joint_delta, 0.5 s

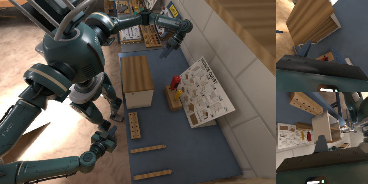R joints 59 90 -85 119 145 -49 82, 323 -230 1037, 5 86 -51, -100 2 -6, 0. L joints 78 59 -68 82 -61 109 12, 428 298 1126, -37 -46 -81, 22 80 -56, 70. Torso joints 495. Base. Camera 505 -369 1712, -19 50 -85, 93 37 1

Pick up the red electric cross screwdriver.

R499499499499500501498501 L572398432463368471366500 T501 B500500500
